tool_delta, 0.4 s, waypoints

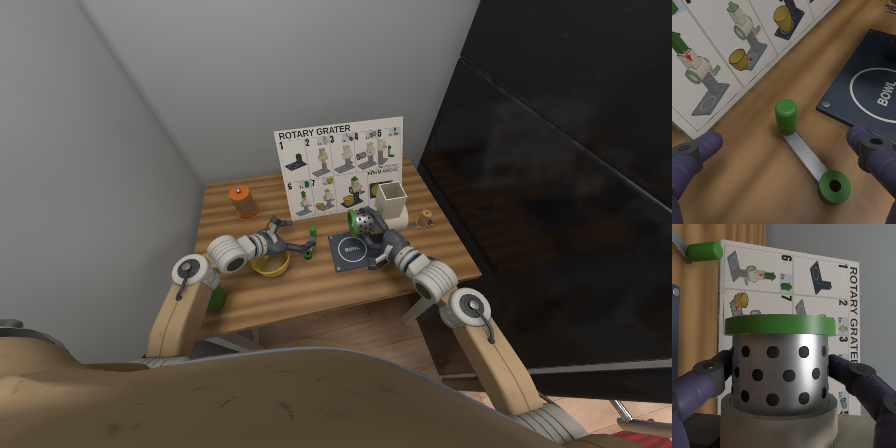R 73 500 362, -56 20 80, -2 -97 23, 60, tips 0 -41 146, 0 35 146. L -112 586 381, 57 56 61, 73 0 -68, 90, tips 0 54 146, 0 -53 147. Base. Camera 659, 0 82 58, 100 0 0

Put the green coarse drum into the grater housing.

R496500497500500500485t500527494i500460486 L500500500500500500501t500500500i500499500 B500500500
